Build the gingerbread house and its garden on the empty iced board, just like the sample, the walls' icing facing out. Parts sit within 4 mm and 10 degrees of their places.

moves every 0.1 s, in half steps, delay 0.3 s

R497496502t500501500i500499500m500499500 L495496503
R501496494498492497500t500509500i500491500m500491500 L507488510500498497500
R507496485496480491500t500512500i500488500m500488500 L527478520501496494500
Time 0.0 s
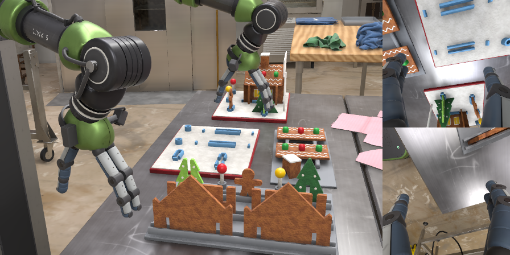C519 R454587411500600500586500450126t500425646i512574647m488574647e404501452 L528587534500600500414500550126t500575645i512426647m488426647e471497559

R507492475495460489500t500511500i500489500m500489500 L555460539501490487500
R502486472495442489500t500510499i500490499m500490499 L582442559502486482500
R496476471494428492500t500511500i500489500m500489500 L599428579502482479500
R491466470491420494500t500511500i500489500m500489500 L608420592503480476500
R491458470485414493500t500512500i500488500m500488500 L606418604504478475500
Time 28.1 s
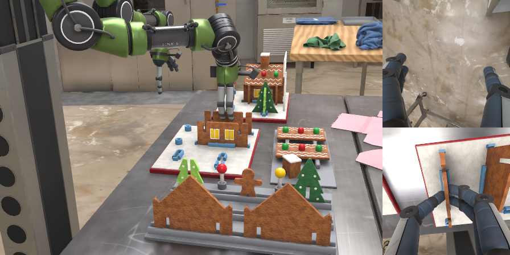C519 R519596536500600496475496403001t500491645i512510646m488510646e432528495 L469606682515592536464539415126t500575645i512426647m488426647e435532598

Rt500496499i500504499m500504499
Rt500493500i500505500m500505500
R497484499t500491500i500507500m500507500
R497458499t500492500
R501442472499500498500
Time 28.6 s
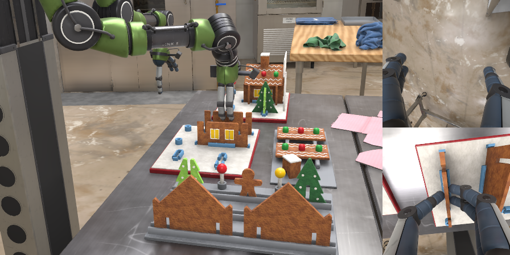C519 R519596536500600496475496403010t500487645i512514646m488514646e432528495 L470606682515592536464539415126t500575645i512426647m488426647e435532598

R504448422499500496500
R508464374498500494500i500501500
R510476348497500492500
R511480339497500492500
R511482339497500492500
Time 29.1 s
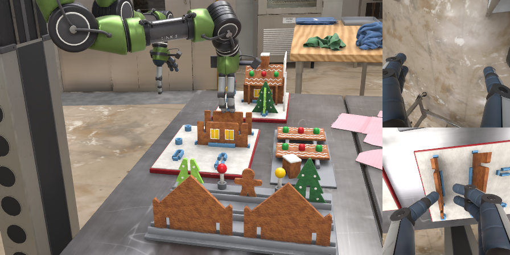C519 R520587526502600496475496403024t500479645i512519646m488520646e430529492 L469606682515592536464539415126t500575645i512426647m488426647e435532598

R511482339497500492500
R511484339495500491500
R510484337495500491500
R510484337495500491500
R510482337495500493500
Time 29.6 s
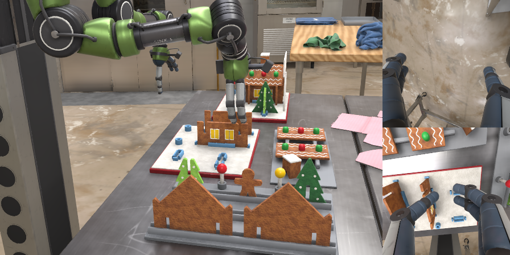C519 R523583491508600495475497403024t500479645i512520646m488520646e428530485 L469606682515592536464539415126t500575645i512426647m488426647e435532598

R511482339495500493500
R511484339495500493500
R511484339495500493500
R511482339495500491500
R511482339497500491500
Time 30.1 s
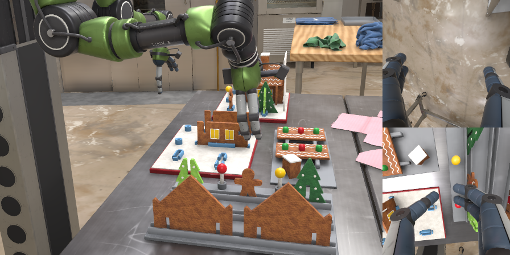C519 R526580457514599492475496403024t500479645i512520646m488520646e434527476 L469606682515592536464539415126t500575645i512426647m488426647e435532598

R510482342497500491500
R510482344497500492500
R508484361495500493500
R506486390
R502490429
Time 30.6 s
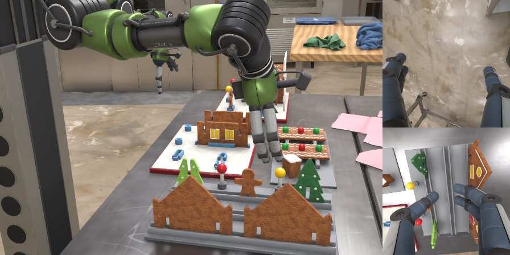C519 R530577422520597491475496403024t500479645i512520646m488520646e443520460 L469606682515592536464539415126t500575645i512426647m488426647e435532598

hold
R499496490
hold
hold
hold
